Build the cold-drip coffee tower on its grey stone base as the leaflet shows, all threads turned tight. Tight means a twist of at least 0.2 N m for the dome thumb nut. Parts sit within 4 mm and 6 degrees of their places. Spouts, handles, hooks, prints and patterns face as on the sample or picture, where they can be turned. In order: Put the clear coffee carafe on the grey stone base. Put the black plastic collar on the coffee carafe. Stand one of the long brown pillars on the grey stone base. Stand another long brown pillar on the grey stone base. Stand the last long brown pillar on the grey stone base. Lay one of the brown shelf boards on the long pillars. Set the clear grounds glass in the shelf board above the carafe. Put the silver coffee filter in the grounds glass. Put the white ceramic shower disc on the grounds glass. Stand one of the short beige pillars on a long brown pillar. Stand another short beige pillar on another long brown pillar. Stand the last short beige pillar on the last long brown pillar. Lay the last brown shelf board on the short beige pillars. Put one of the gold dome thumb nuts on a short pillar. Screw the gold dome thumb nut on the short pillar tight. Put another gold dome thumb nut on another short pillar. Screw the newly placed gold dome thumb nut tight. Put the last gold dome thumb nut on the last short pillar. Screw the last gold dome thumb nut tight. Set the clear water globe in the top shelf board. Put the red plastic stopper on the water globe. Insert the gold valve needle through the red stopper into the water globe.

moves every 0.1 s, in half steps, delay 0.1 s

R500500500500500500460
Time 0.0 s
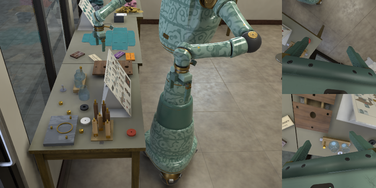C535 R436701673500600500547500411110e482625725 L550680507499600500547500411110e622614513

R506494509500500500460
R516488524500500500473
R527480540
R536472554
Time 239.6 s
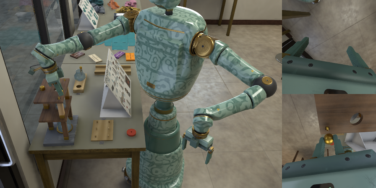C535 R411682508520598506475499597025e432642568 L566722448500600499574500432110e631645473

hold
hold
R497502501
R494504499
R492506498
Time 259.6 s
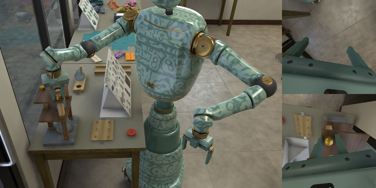C535 R406689507500600500408500460034e434654571 L566722448500600499574500432110e631645473

R499498502500500500466
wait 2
R502500501
R502502501
R502508501
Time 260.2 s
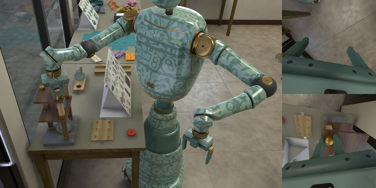C535 R406689507500600500408500460025e434654571 L566722448500600499574500432110e631645473

R500510500500526500500
R500510500501568498500
R500510500501598498500
R500510500500610500500
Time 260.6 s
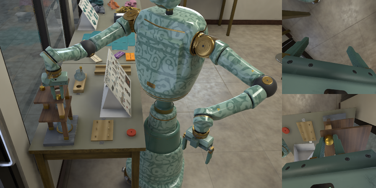C535 R406689507500600500400500492025e434654571 L567722449500600499574500432110e631645473

R500510500500612500500
R500510500498612499500
R500510500498610499500
R502510501501610498500
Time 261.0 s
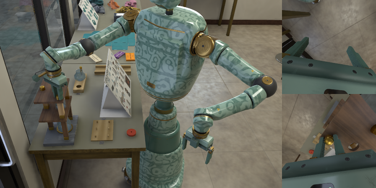C535 R406689507500600500434500575025e432652572 L567722449500600499574500432110e631645473

R502510501501612498500
R500510500501612498500e500502504
R500510500499610497500
R500510500498610499500
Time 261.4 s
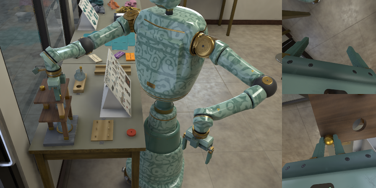C535 R406689507500600500510500600025e431651573 L567722449500600499574500432110e631645473

R500510500500612500500
R500510500500612500500
R501510498500610500500
R501510498501610498500
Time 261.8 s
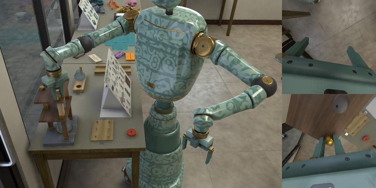C535 R406689507500600500573500568025e430649574 L567722449500600499574500432110e631645473

R500510500499612497500
R500510500498612499500
R500508500500610500500
R500508500501610498500
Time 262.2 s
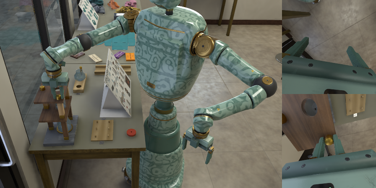C535 R406689507500600500600500493025e429647575 L567722449500600499574500432110e631645473

R500508500501612498500
R500508500500612500500
R500508500500610500500
R500508500501610498500
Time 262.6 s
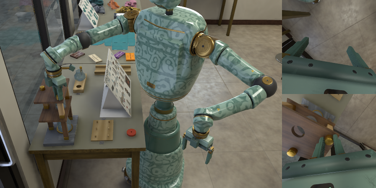C535 R406689507499600500555500416025e427643575 L567722449500600499574500432110e631645473

R500508500499612497500
R500508500498612499500
R500508500500610500500
R500508500500610500500e498498499
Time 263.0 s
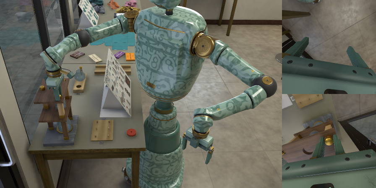C535 R406689507500600500476500403025e427641576 L567722449500600499574500432110e631645473

R500506500500586500500
R500502500500544500500
R500500500
hold
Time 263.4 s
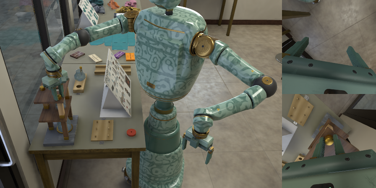C535 R406689507500600500440500420025e426640576 L566722448500600499574500432110e631645473

hold
R500500500500492500510
R500500500500478500509
R500498500500444500500
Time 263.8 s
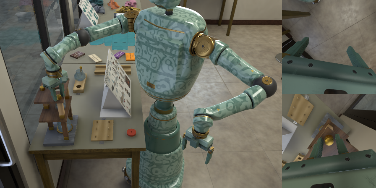C535 R406689507500600500447500415034e426640576 L566722448500600499574500432110e631645473

R499498502500412500500
R499500502500396500500
R502500501500392500500
R500500500500392500500
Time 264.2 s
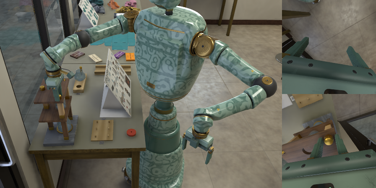C535 R406689507500600500516500401034e427643576 L566722448500600499574500432110e631645473

R500500500500392500500
R502500501500392500500
R502498501500392500500
R500500500500392500500
